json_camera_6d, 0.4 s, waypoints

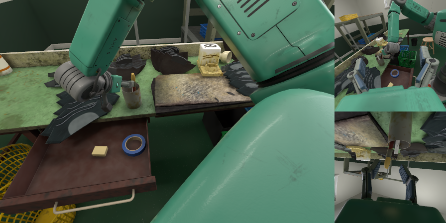R -165 -114 551, 21 -20 96, -95 -28 15, 49. L -407 -54 164, 82 -35 46, 57 58 -58, 116. Base. Camera 625, 0 -71 -70
{"right": {"position": [-0.165, -0.114, 0.551], "rotation": [-0.238, 0.939, 0.247, -0.948, -0.279, 0.150], "gripper": 0.049}, "left": {"position": [-0.407, -0.054, 0.164], "rotation": [0.061, -0.738, -0.672, 0.570, 0.579, -0.584], "gripper": 0.116}, "base": [0.000, 0.000, 0.000]}

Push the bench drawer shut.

{"right": {"position": [-0.176, -0.121, 0.485], "rotation": [-0.238, 0.940, 0.246, -0.948, -0.280, 0.153], "gripper": 0.049}, "left": {"position": [-0.407, -0.054, 0.164], "rotation": [0.063, -0.738, -0.672, 0.570, 0.579, -0.583], "gripper": 0.116}, "base": [0.000, 0.000, 0.000]}
